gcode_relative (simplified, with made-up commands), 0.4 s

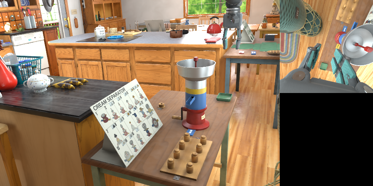R 427 -106 435, 0 0 -100, 100 4 0, 44. Base. Camera 206 1205 668, 47 -82 -34, -88 -48 -7

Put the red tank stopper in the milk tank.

M2
